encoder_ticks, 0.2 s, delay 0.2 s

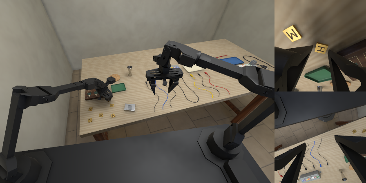R joints 54 1 83 4 98 53, 259 -178 290, -7 1 -100, -2 100 1, 66. L joints 38 40 77 3 48 -12, 492 115 17, 17 -19 -97, 75 66 0, 36. Camera -127 -11 708, 69 -9 -72, -14 -99 0
2659,2054,2991,2089,3168,2651,66,2485,2508,2919,2087,2598,1907,36

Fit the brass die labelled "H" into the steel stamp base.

2659,2054,2991,2089,3168,2651,66,2485,2510,2918,2091,2601,1903,14
